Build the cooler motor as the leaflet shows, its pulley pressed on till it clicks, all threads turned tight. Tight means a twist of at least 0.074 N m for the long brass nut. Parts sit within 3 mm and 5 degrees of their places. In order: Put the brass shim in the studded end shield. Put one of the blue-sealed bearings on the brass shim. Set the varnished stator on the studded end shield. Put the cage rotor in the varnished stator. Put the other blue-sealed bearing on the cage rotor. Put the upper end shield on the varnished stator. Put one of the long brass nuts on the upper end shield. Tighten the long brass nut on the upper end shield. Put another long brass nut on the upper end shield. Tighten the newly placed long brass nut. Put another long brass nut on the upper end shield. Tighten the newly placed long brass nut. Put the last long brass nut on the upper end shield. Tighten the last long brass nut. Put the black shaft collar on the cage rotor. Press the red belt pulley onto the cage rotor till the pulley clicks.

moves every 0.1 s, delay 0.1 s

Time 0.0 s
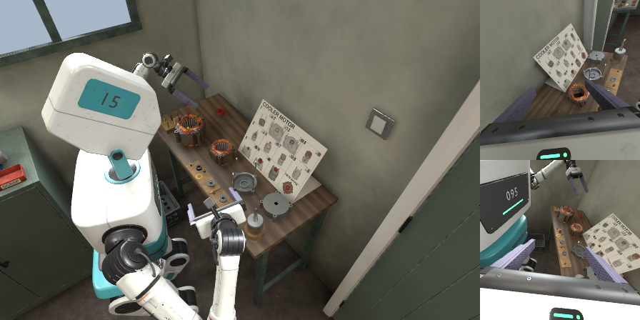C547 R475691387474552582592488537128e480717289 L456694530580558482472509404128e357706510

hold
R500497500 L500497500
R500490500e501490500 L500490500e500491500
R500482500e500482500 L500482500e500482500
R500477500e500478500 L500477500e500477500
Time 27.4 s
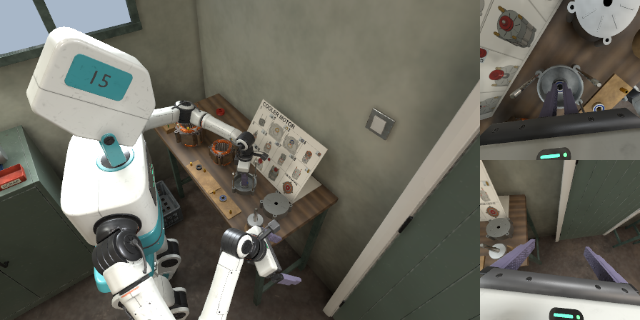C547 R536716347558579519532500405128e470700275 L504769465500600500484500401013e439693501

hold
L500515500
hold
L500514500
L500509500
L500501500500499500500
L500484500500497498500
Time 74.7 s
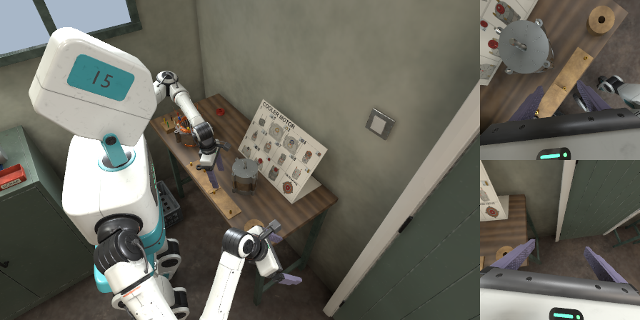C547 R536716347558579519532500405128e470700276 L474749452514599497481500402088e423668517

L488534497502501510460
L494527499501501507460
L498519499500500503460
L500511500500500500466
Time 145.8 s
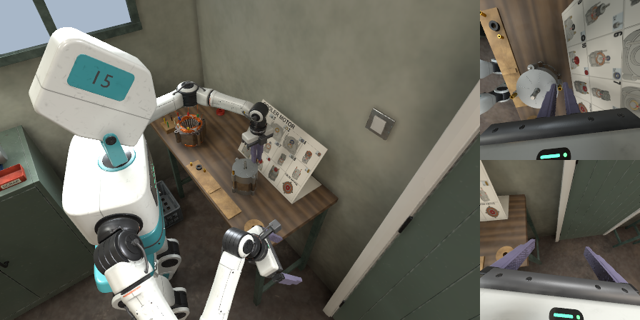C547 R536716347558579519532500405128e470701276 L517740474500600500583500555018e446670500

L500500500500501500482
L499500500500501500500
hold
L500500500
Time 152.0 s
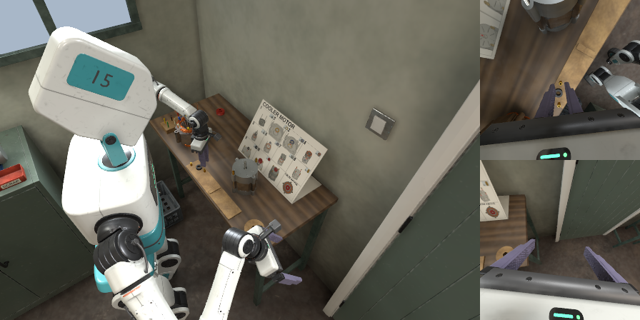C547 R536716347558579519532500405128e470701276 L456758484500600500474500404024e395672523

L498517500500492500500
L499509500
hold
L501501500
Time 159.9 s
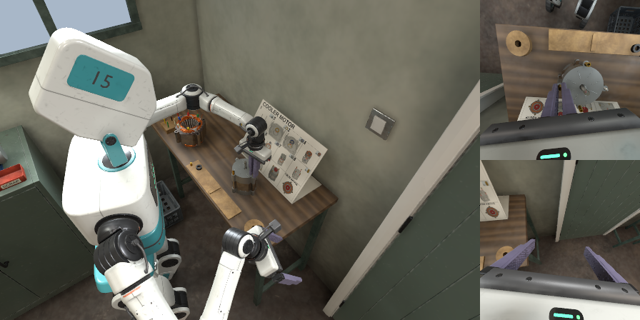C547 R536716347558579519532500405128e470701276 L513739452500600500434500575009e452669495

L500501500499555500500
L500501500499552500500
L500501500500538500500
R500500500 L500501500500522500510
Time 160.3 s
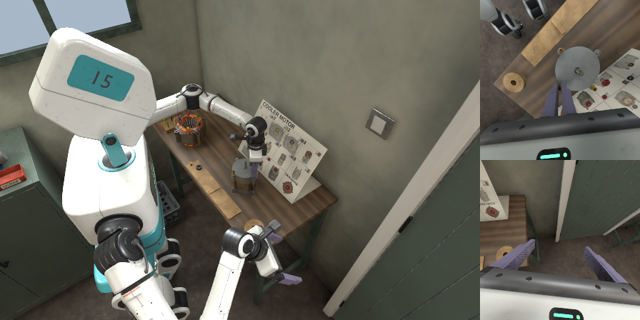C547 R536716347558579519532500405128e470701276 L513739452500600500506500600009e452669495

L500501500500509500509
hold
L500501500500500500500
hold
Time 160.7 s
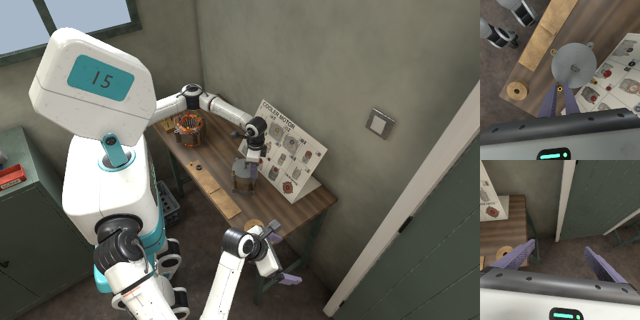C547 R536716347558579519532500405128e470701276 L513739452499600500519500598018e452669495

hold
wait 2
L500499500500477500500e499496501
L500499500500454500500
L500500500500445500500
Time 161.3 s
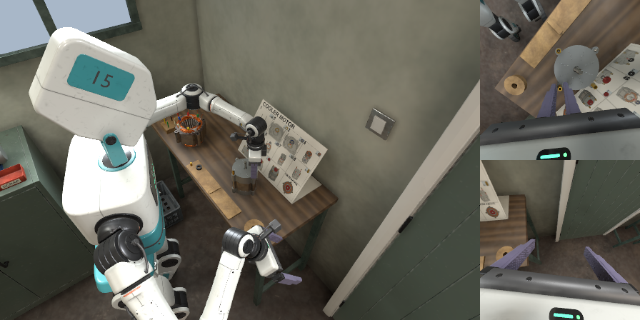C547 R536716347558579519532500405128e470701276 L513739452500600500505500600018e452669495

L500501500500444500500
L500500500500444500500
L500500500500444501500
L500500500500445501500
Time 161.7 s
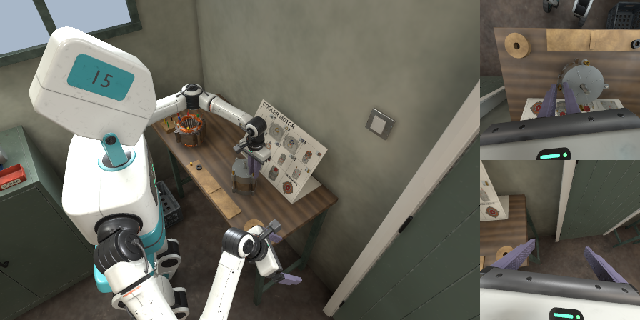C547 R536716347558579519532500405128e470701276 L513739452500600500423500563018e452669495

L500500500500445500500
L500500500500444500500
L500500500500444500500
L500500500500444500500e501496500
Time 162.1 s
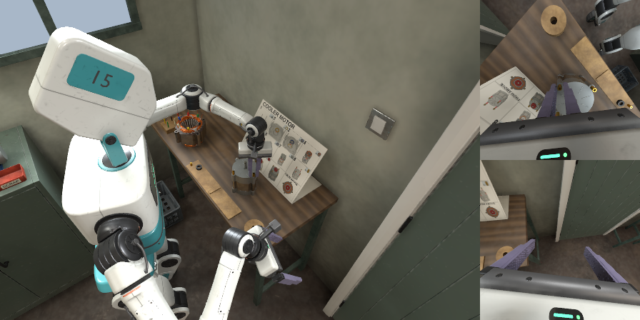C547 R536716347558579519532500405128e470701276 L513739452499600499401499485018e452670495

L500500500500445500500
L500499500500445500500
L500499500500444500500
L500500500500444501500
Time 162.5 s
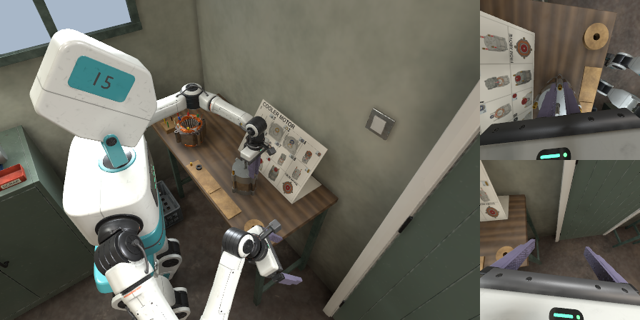C547 R536716347558579519532500405128e470701276 L513739452500600499445499417018e452669495

L500501500500444501500
L500501500501445500500
L500500500501445500500
L500500500500444500500
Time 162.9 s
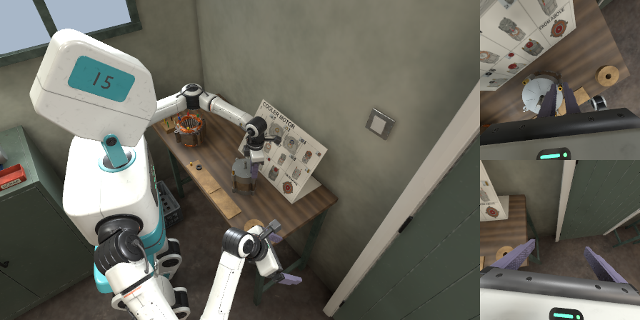C547 R536716347558579519532500405128e470701276 L513739452500600500525500403018e452669495

L500500500500444500500
L500500500500444500500
L500500500500445500500
L500500500500445501500
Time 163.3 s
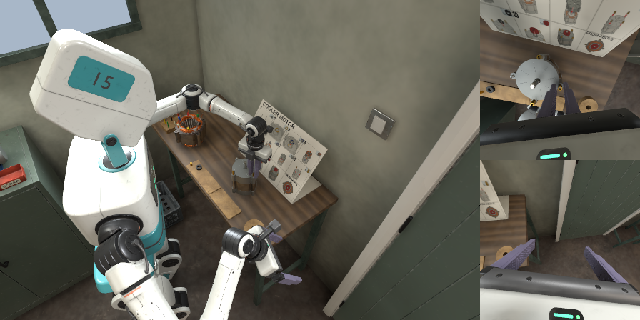C547 R536716347558579519532500405128e470701276 L513739452500600499589500454018e452670495

L500500500500446501500
L500500500500456500500
L500500500500468500500
L500500500500483500500
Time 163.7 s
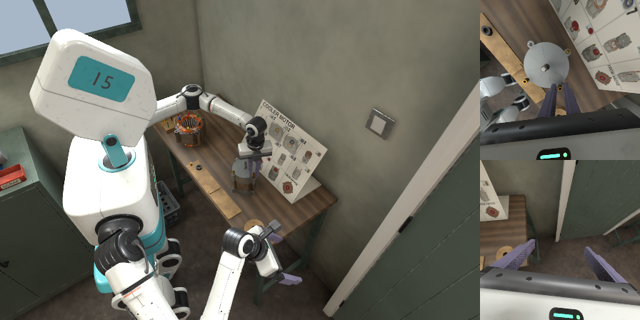C547 R536716347558579519532500405128e470701276 L513739452500600499597500524018e452670495

hold
hold
L500500500500500500482
hold
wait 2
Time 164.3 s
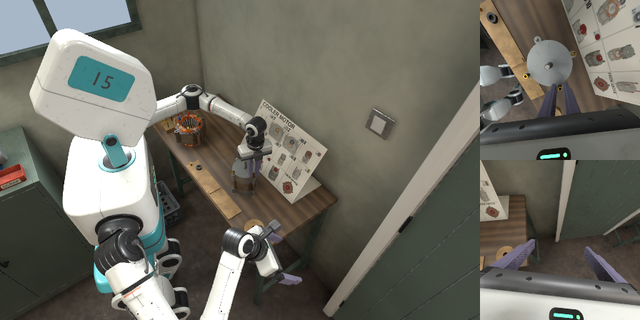C547 R536716347558579519532500405128e470701276 L513739452500600499594500533018e452670495

hold
hold
L500500500500504500500
L500500500500523500500
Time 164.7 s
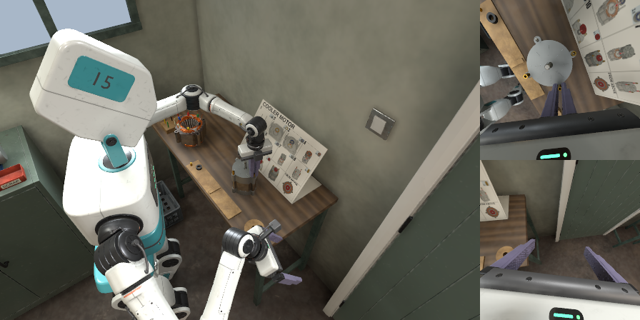C547 R536716347558579519532500405128e470701276 L513739452500600499594500533009e452670495

L500500500500544500500
L500500500500554500500
L500500500500555500500
L500500500500555500500e501496499
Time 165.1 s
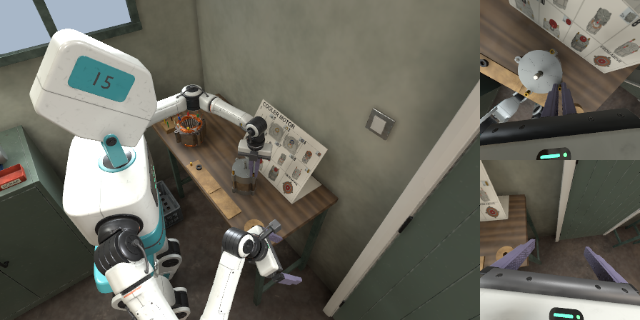C547 R536716347558579519532500405128e470701276 L513739452500600500598500479009e452670495

L500500500500556500500
L500500500500556499500
L500500500499556499500
L500500500499556500500
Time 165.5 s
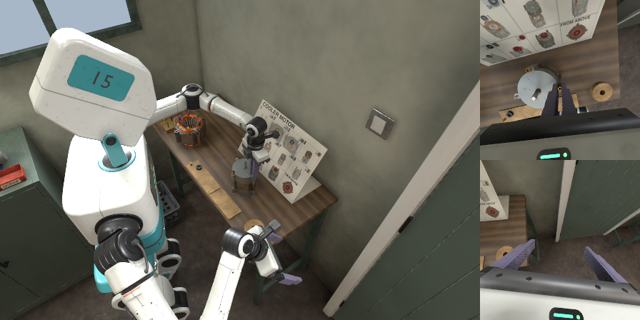C547 R536716347558579519532500405128e470701276 L513739452500600500550500413009e452669495

L500500500500555500500
L500500500500555500500
L500500500500556500500
L500500500500556500500
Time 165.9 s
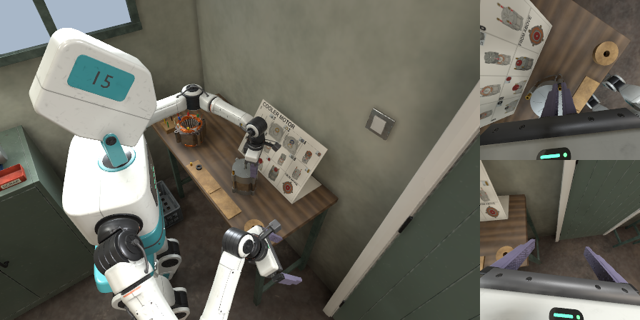C547 R536716347558579519532500405128e470701276 L513739452499600500459500409009e452669494

L500500501499556500500
L500500501499555500500
L500500501500555499500
L500500501500556499500
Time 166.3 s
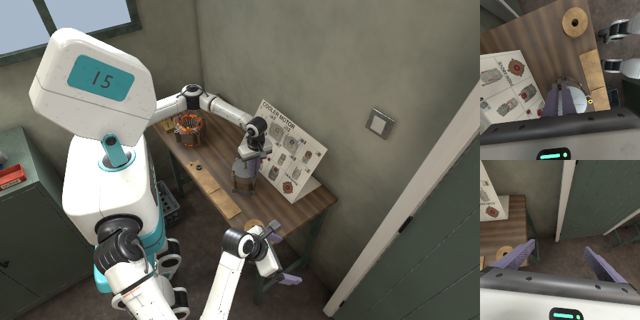C547 R536716347558579519532500405128e470701276 L513739452499600500405499469009e452670495

L500500501500556500500
L500500501500555500500
L500500501500555500500e500497500
L500500501500556500500
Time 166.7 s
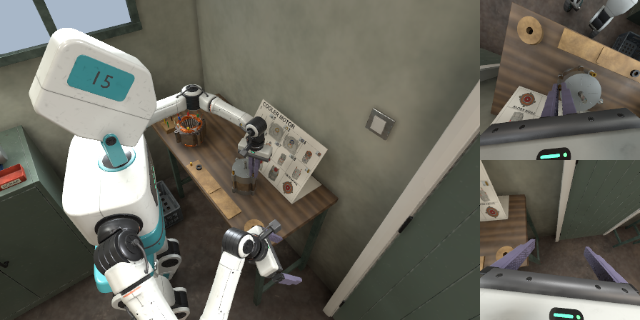C547 R536716347558579519532500405128e470701276 L513739452500600500413500550009e452670495

L500500501500556500500
L500500501500556500500
L500500500500554500500
L500500500500543500500
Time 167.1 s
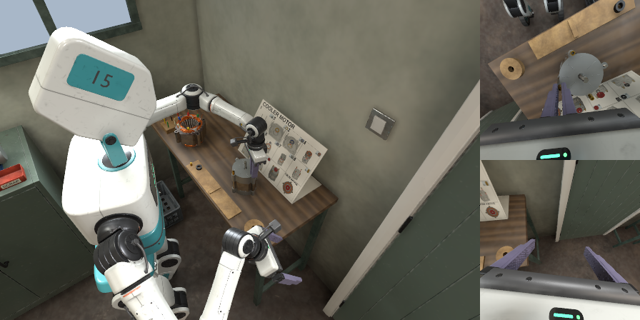C547 R536716347558579519532500405128e470701276 L513739452499600500479500598009e452669495

L500500500500531500510
L500500500500517500509
hold
hold
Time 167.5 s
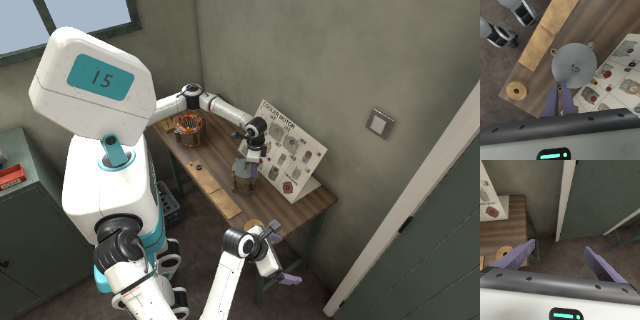C547 R536716347558579519532500405128e470701276 L513739452499600500518500598009e452669495

hold
hold
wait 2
L500500500500477500500
L500500500500454500500
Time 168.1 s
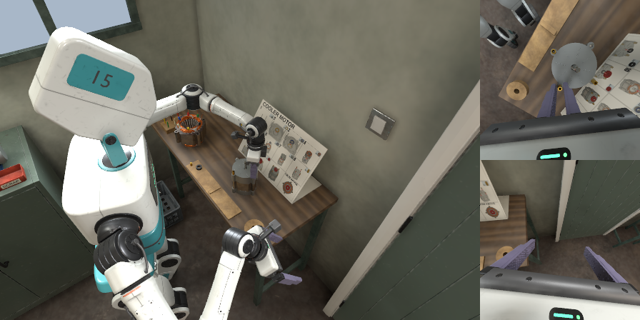C547 R536716347558579519532500405128e470701276 L513739452499600500514500599018e452669494

L500500500500445500500
L500500500500444500500e499498501
L500500500500444500500
L500500500500445500500
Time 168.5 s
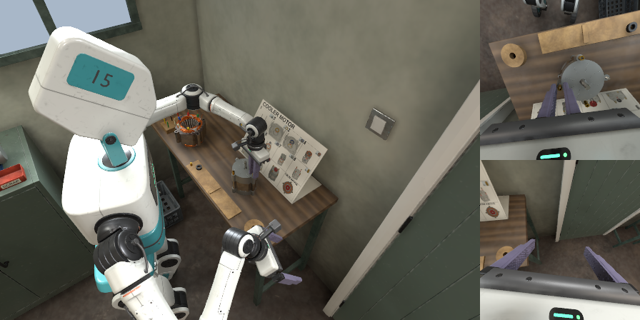C547 R536716347558579519532500405128e470701276 L513739452500600500437500578018e452669495

L500500500500445500500
L500500500500444500500
L500500500500444500500
L500500500500445501500
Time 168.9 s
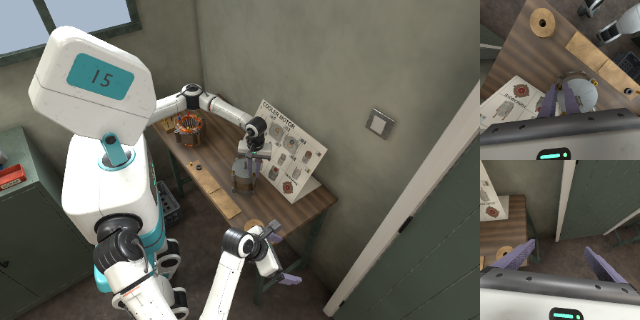C547 R536716347558579519532500405128e469700276 L513739452500600500400500505018e452669495

L500500500500445501500
L500500500500444500500e501497500
L500500500500444500500
L500499500500444500500
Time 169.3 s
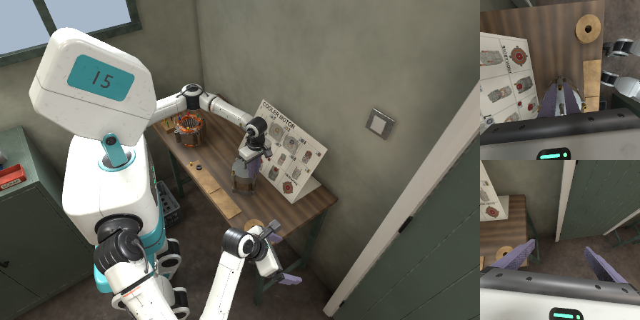C547 R536716347558579519532500405128e470701276 L513740452499600500429499429018e452669495

L500499500500444500500
L500501500501445500500
L500501500501445500500
L500500500500444500500
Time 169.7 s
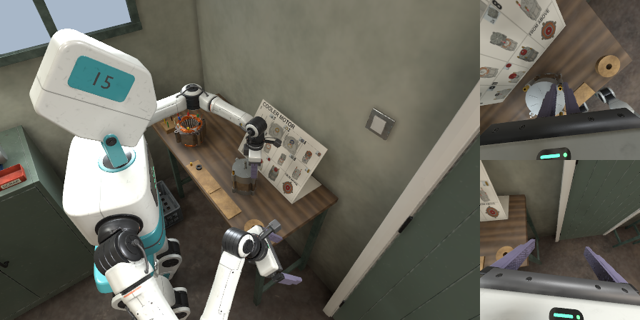C547 R536716347558579519532500405128e470701276 L513739452500600500505500400018e452669495

L500500500500444500500
L500500500500444500500
L500500500500445501500
L500500500500445501500
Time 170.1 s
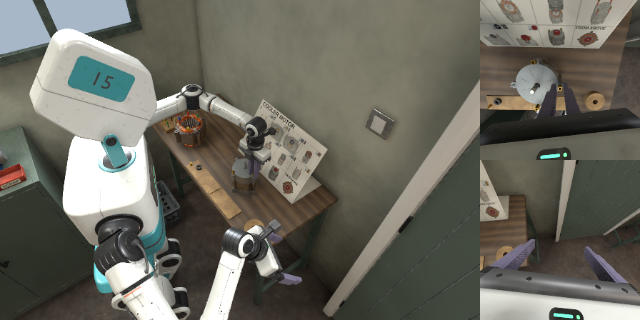C547 R536716347558579519532500405128e470701276 L513739452500600500578500437018e452670495

L500500500500444500500
L500500500501446500500
L500500500500456500500
L500500500500468500500
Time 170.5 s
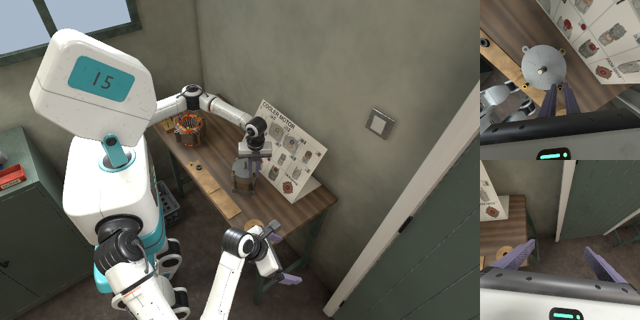C547 R536716347558579519532500405128e470701276 L513739452500600500599500512018e452670495

L500500500500483500500
hold
hold
L500500500500500500482
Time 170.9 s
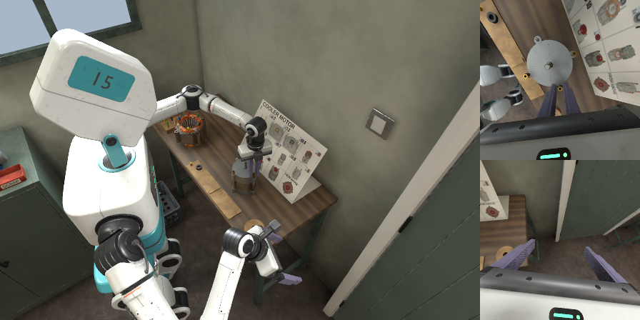C547 R536716347558579519532500405128e470701276 L513739452500600500594500533018e452670495

hold
hold
hold
hold
hold
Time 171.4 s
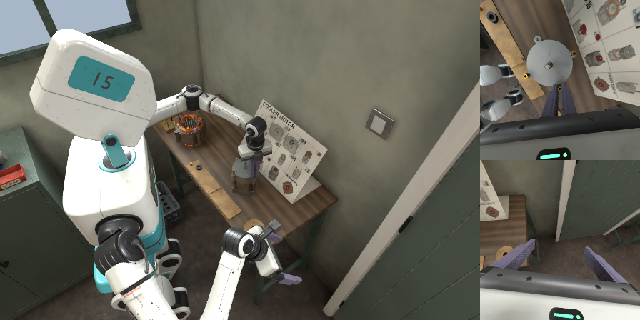C547 R536716347558579519532500405128e470701276 L513739452500600500594500534009e452670495

L500500500500504500500
L500500500500523500500
L500500500500544500500e501497499
L500500500500554500500
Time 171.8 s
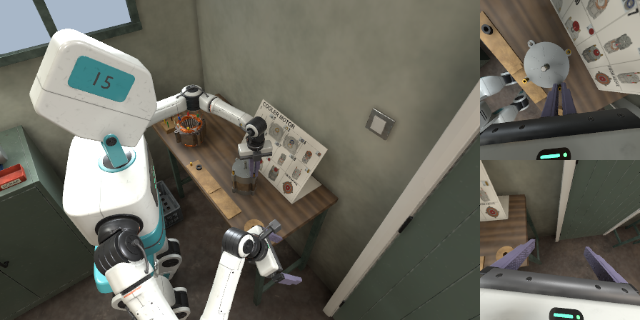C547 R536716347558579519532500405128e470701276 L513739452500600500599500510009e452670495

L500500500500556500500
L500500500500556500500
L500500500500555500500
L500500500499555500500
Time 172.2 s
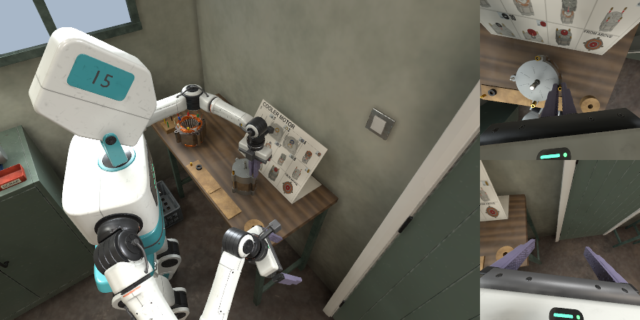C547 R536716347558579519532500405128e470701276 L513739452500600500574500433009e452670495

L500500500499556500500
L500500500500556500500
L500500500500555500500
L500500500499555500500
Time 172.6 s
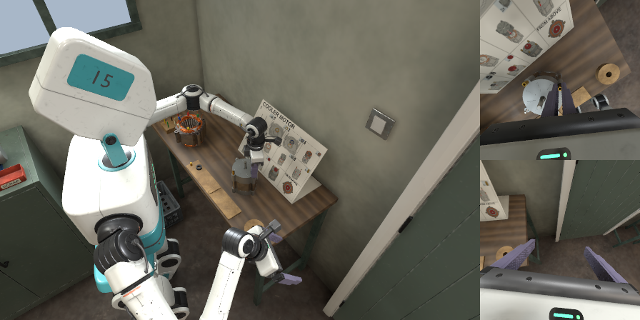C547 R536716347558579519532500405128e470701276 L513739452499600500500500400009e452670494

L500500500499556500500
L500500500499556500500
L500500500499556500500
L500500500499556500500e498496502
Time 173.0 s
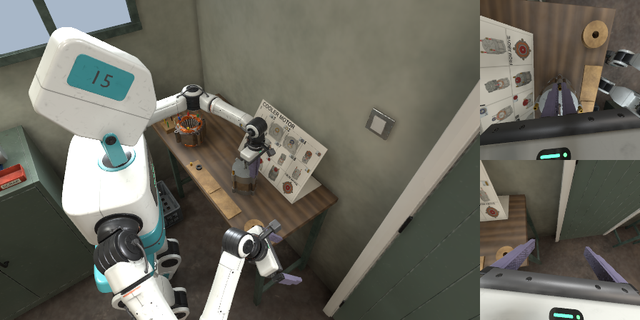C547 R536716347558579519532500405128e470701276 L513739452499600500426500433009e452670494

L500500501499555500500
L500500501499555500500
L500500501500556500500
L500500501500556500500
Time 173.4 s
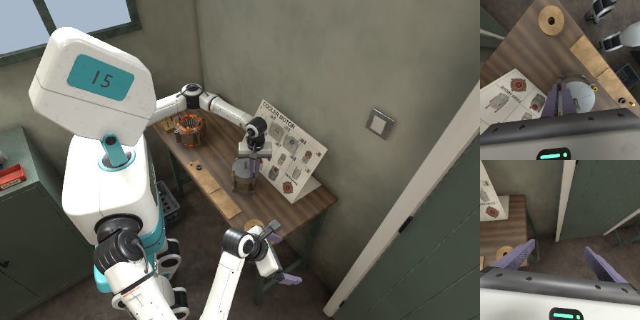C547 R536716347558579519532500405128e470701276 L513740452499600500401499510009e452669495

L500500501500556500500
L500500501500555499500
L500500500500555499500
L500500500500556500500
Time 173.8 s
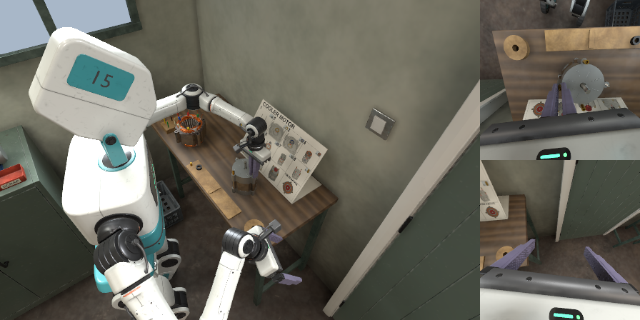C547 R536716347558579519532500405128e470701276 L513740452500600500441500581009e452669495

L500500500500554500500
L500500500500544500500
L500500500500532500510
L500500500500517500509
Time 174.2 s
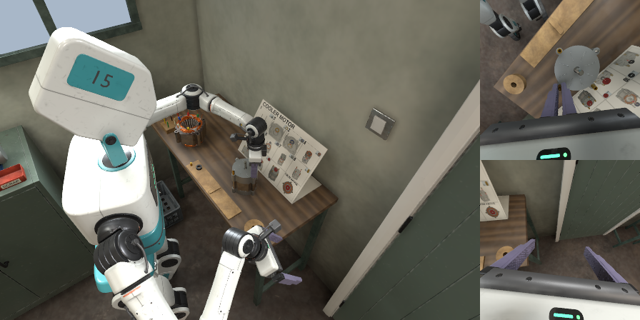C547 R536716347558579519532500405128e470701276 L513740452500600500503500600009e452669495

hold
L500500500500501500500
hold
hold
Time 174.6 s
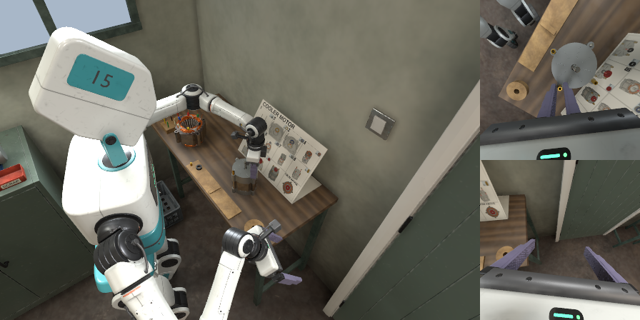C547 R536716347558579519532500405128e470701276 L513740452500600500519500598018e452669495

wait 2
L500500500500476500500
L500500500500453500500
L500500500500445500500
L500500500500445500500e499497501
